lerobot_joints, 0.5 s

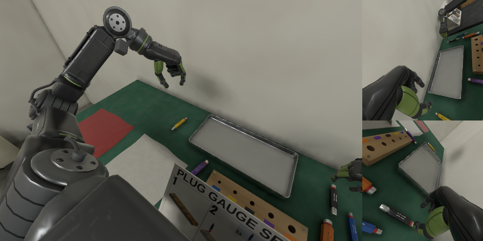R joints 66 46 -64 63 108 -74 -84, 561 -275 76, 14 1 -99, 1 100 2, 20, tips 15 22 124, 15 71 125, 6 43 75, -10 40 66, -22 39 60. L joints 39 71 -5 107 104 -84 -22, 425 332 302, 11 -13 -98, -63 75 -17, 22, tips 15 -21 124, 15 -73 125, 6 -44 74, -10 -40 66, -22 -39 60. Torso joints 462. Base. Camera 88 48 581, 55 41 -73, 60 -80 0
{"right_j1.pos": 65.6, "right_j2.pos": 45.9, "right_j3.pos": -64.3, "right_j4.pos": 63.4, "right_j5.pos": 107.8, "right_j6.pos": -74.0, "right_j7.pos": -83.7, "right_grip.pos": 21, "right_thumb_x.pos": 15.1, "right_thumb_y.pos": 22.1, "right_thumb_z.pos": 124.0, "right_index_x.pos": 15.3, "right_index_y.pos": 71.3, "right_index_z.pos": 125.3, "right_middle_x.pos": 6.3, "right_middle_y.pos": 43.4, "right_middle_z.pos": 74.8, "right_ring_x.pos": -9.7, "right_ring_y.pos": 40.3, "right_ring_z.pos": 66.4, "right_little_x.pos": -21.6, "right_little_y.pos": 38.7, "right_little_z.pos": 59.7, "left_j1.pos": 38.9, "left_j2.pos": 71.2, "left_j3.pos": -5.4, "left_j4.pos": 107.2, "left_j5.pos": 104.1, "left_j6.pos": -83.7, "left_j7.pos": -21.6, "left_grip.pos": 23, "left_thumb_x.pos": 14.7, "left_thumb_y.pos": -20.9, "left_thumb_z.pos": 124.4, "left_index_x.pos": 15.3, "left_index_y.pos": -72.7, "left_index_z.pos": 125.2, "left_middle_x.pos": 6.3, "left_middle_y.pos": -43.6, "left_middle_z.pos": 74.2, "left_ring_x.pos": -9.9, "left_ring_y.pos": -40.4, "left_ring_z.pos": 66.0, "left_little_x.pos": -21.7, "left_little_y.pos": -38.9, "left_little_z.pos": 59.5, "t1.pos": 462.1, "forward.pos": 0.0, "left.pos": 0.0, "turn_left.pos": 0.0}

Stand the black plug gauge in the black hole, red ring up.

{"right_j1.pos": 65.9, "right_j2.pos": 44.6, "right_j3.pos": -64.2, "right_j4.pos": 59.2, "right_j5.pos": 107.9, "right_j6.pos": -76.9, "right_j7.pos": -89.4, "right_grip.pos": 21, "right_thumb_x.pos": 15.2, "right_thumb_y.pos": 22.0, "right_thumb_z.pos": 124.0, "right_index_x.pos": 15.5, "right_index_y.pos": 71.2, "right_index_z.pos": 125.0, "right_middle_x.pos": 6.3, "right_middle_y.pos": 43.4, "right_middle_z.pos": 74.9, "right_ring_x.pos": -9.7, "right_ring_y.pos": 40.4, "right_ring_z.pos": 66.5, "right_little_x.pos": -21.4, "right_little_y.pos": 38.6, "right_little_z.pos": 59.6, "left_j1.pos": 38.6, "left_j2.pos": 71.3, "left_j3.pos": -5.2, "left_j4.pos": 107.4, "left_j5.pos": 104.2, "left_j6.pos": -83.6, "left_j7.pos": -21.5, "left_grip.pos": 23, "left_thumb_x.pos": 14.4, "left_thumb_y.pos": -20.6, "left_thumb_z.pos": 124.2, "left_index_x.pos": 14.8, "left_index_y.pos": -72.8, "left_index_z.pos": 125.0, "left_middle_x.pos": 6.3, "left_middle_y.pos": -43.6, "left_middle_z.pos": 74.9, "left_ring_x.pos": -10.0, "left_ring_y.pos": -40.7, "left_ring_z.pos": 66.1, "left_little_x.pos": -21.5, "left_little_y.pos": -39.0, "left_little_z.pos": 59.5, "t1.pos": 462.1, "forward.pos": -0.1, "left.pos": 0.0, "turn_left.pos": 0.0}
